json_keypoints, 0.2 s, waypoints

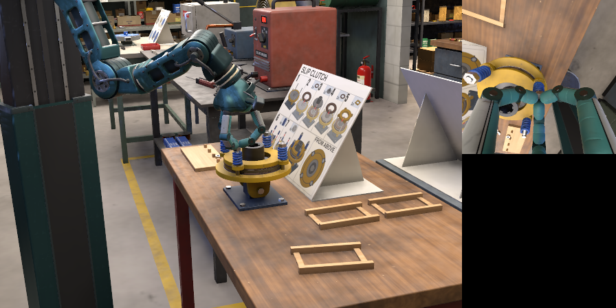R 475 193 148, 0 0 -100, -61 -79 0, 6, tips 0 -11 135, 10 6 135, -10 6 135. Base. Camera 1456 -641 529, -74 61 -29, 65 76 -4
{"arm": {"points": [475.1, 192.8, 267.8, 482.5, 203.7, 147.8, 466.6, 183.0, 147.8], "thumb": [0.0, -11.3, 134.9], "index": [9.8, 5.7, 135.0], "middle": [-10.0, 5.8, 135.0]}, "base": [0.0, 0.0, 0.000]}

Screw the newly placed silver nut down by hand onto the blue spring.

{"arm": {"points": [474.9, 192.8, 268.1, 486.3, 204.0, 148.2, 462.8, 182.9, 148.1], "thumb": [0.0, -14.3, 138.3], "index": [12.3, 7.2, 138.5], "middle": [-12.5, 7.3, 138.5]}, "base": [-0.7, 0.0, 0.000]}
